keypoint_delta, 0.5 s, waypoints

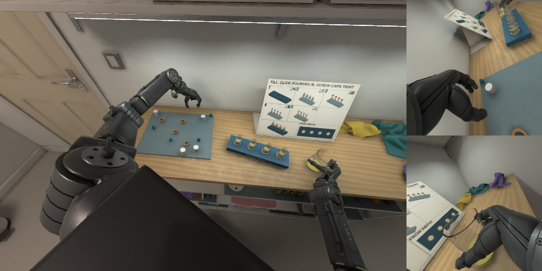R 542 568 287, 5 35 94, 100 0 -5, 81, tips 13 -10 103, 18 89 104, 4 90 105, -11 90 102, -24 88 86. L -59 508 607, 0 100 0, -97 0 -24, 44, tips 13 -11 104, 20 -67 105, 5 -68 105, -8 -34 56, -18 -33 50. Base. Head 36 52. Camera 1473, 0 79 61, 100 0 0

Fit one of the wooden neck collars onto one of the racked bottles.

R483474401499498501499498502t500500500i500500500m500500500r500500500l500500500 L492477451496500499505500501t500501500i500500500m500500500r500501500l501500500 B500500500
